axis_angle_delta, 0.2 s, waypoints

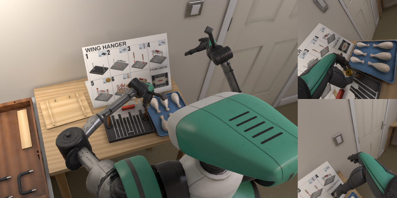R 595 -272 340, 66 40 -64, 51 -86 0, 96, tips 15 -12 123, 21 106 124, 4 106 125, -13 107 122, -28 104 102. L 522 -36 132, 0 1 -100, -77 64 0, 24, tips 17 -27 124, 24 -66 125, 6 -66 125, -10 -42 57, -22 -41 52. Base. Camera -262 342 1166, 59 -29 -76, -36 -93 8

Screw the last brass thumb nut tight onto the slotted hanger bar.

right position: 0.0 0.0 0.0; rotation: -0.18 0.98 -0.04 0.5; index: 0.0 0.0 0.0; ring: 0.0 0.0 0.0
left position: 0.0 0.0 0.0; rotation: 0.00 0.00 1.00 28.5; gripper: 2.5; thumb: -0.1 0.0 0.0; index: 0.0 0.0 0.0; middle: 0.0 0.0 0.0; ring: 0.0 0.3 0.4; little: 0.1 0.1 0.5
base: 0.0 0.0 0.0
